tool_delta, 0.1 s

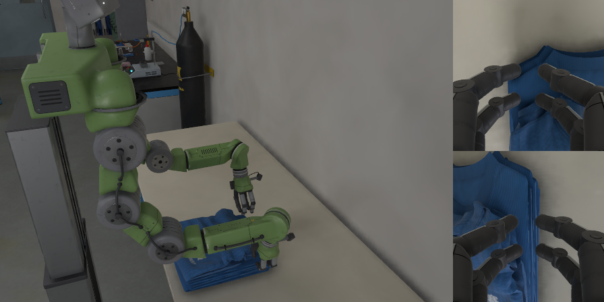R 112 884 934, -9 90 42, 31 43 -85, 17, tips 18 -18 146, 18 15 145, -18 15 145, -18 -15 145. L 74 894 1219, 14 97 -20, 33 -23 -91, 17, tips 18 17 146, 18 -16 145, -18 -16 145, -18 16 145. Base. Camera 982, 0 46 89, 100 0 0

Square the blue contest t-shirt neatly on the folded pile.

R499504515499500500496t500500500i500501501m500501501r500499501 L495500503503500500503t500502501i500497501m500496501r500504501 B500500500
